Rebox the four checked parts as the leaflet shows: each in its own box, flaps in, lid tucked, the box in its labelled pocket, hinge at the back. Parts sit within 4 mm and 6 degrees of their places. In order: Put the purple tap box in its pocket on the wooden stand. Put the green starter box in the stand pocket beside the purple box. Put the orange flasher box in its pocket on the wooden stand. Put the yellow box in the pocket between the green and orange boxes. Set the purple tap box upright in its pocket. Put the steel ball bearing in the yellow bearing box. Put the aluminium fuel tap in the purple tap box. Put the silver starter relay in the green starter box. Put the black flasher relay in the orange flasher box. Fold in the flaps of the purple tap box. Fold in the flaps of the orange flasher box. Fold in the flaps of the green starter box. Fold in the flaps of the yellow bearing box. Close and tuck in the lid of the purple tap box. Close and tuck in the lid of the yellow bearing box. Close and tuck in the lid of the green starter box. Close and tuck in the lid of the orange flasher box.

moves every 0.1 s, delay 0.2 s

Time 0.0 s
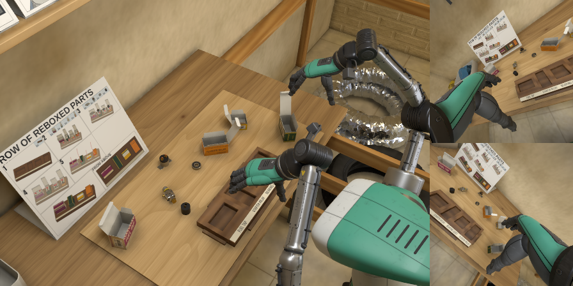C547 R573707494499600500408499539096t515488623i521606624m504606625r487607622l472604602e655719487 L531716418500600501592500460096t515512623i521394624m504394625r487393622l472396602e540715338

hold
B503496496
B509487485
L500500502 B518474471
B524463460
R500503507 B528457454
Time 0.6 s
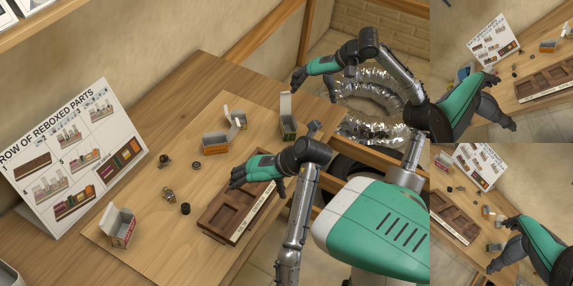C547 R577706501500600501410499543096t515488623i521606624m504606625r487607622l472604602e658719492 L532715426500600501590500457096t515512623i521394624m504394625r487393622l472396602e537715348

B527458454
B524464460
B517475472
B509488486
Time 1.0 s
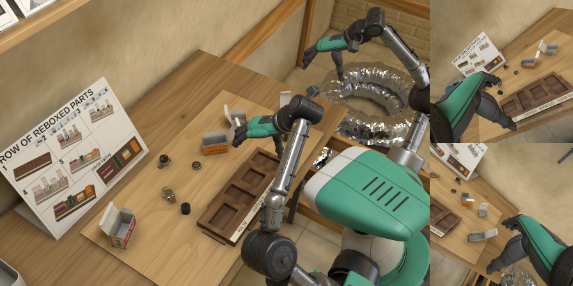C547 R590707529500600500415500553096t515488623i521606624m504606625r487607622l472604602e669719508 L536716461500600500584500446096t515512623i521394624m504394625r487393622l472396602e532715380

hold
hold
hold
hold
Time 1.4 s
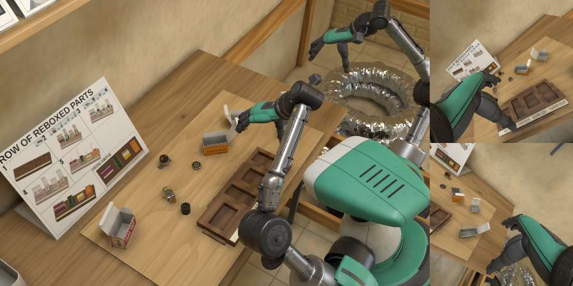C547 R593706533500600501417499555096t515488623i521606624m504606625r487607622l472604602e672719511 L537715466500600501583500444096t515512623i521394624m504394625r487393622l472396602e531715386

hold
hold
hold
hold
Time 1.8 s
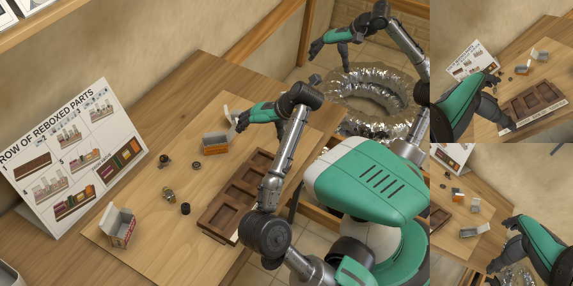C547 R593707534500600500417499555096t515488623i521606624m504606625r487607622l472604602e672719511 L537716467500600500583500444096t515512623i521394624m504394625r487393622l472396602e531715386

hold
hold
L497499500
L485496499501499499500
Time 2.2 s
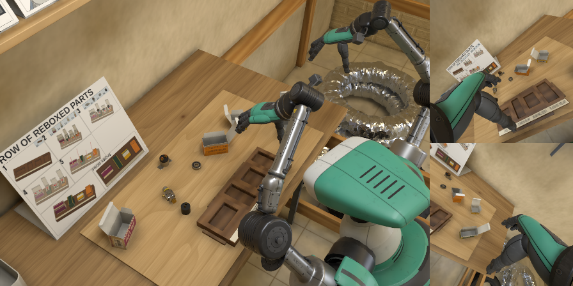C547 R593707533500600500417499555096t515488623i521606624m504606625r487607622l472604602e671719511 L537716466500600500583500444096t515512623i521394624m504394625r487393622l472396602e531715386

L461493499503498498500
L432491495504495497500e489509492
L403492485505493498500e485513487
L383498471504490499500e483516484
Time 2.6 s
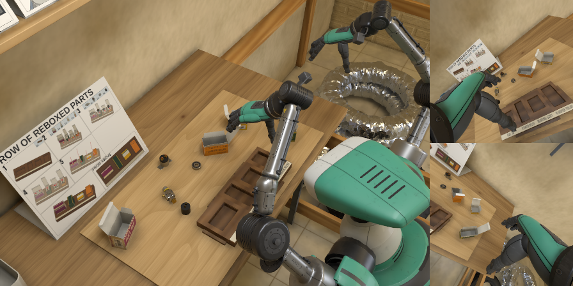C547 R593707533499600500417499555096t515488623i521606624m504606625r487607622l472604602e672719511 L524713466503600503585500447096t515512623i521394624m504394625r487393622l472396602e529717385

L371508454503488500500e481519483
L371518438500487501500e483520482
L382526426498487502500e484520482
L403529425496488502500e487517484
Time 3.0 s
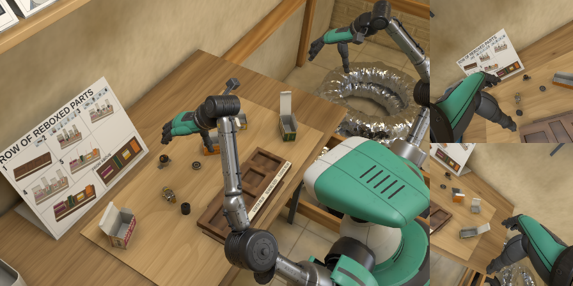C547 R593707533499600500417499555096t515488623i521606624m504606625r487607622l472604602e672719511 L475715451504600507592500460096t515512623i521394624m504394625r487393622l472396602e522724379

L430527435495490502500
L458518455496493502500
L482508478
L495502494
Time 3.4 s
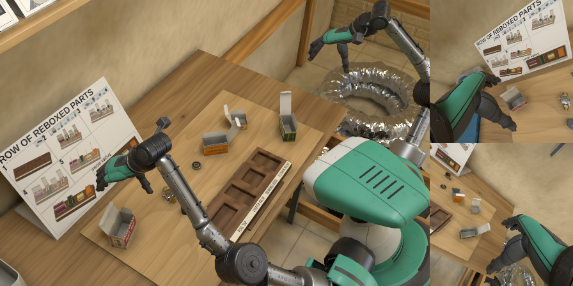C547 R592706533500600501417499555096t515488623i521606624m504606625r487607622l472604602e672719511 L444726425502600502596499473096t515512623i521394624m504394625r487393622l472396602e518730375

L500499500499500501500
hold
hold
L500501500
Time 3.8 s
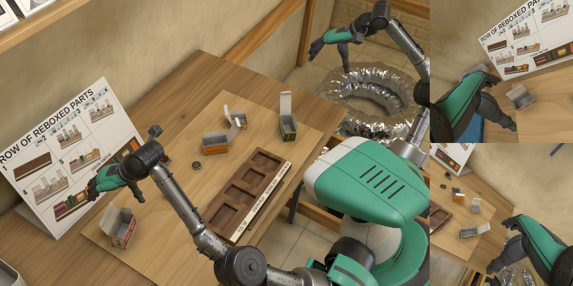C547 R593707533500600500417499555096t515488623i521606624m504606625r487607622l472604602e672719511 L443726424501600501596500474096t515512623i521394624m504394625r487393622l472396602e518730374

R501497499
R502493499e502494499 L500501500e500497496
R502490499e504490498 Le501494493
R502487498e506485498 L501499500e501492491
R502487498e505484498 L501501500e500492490
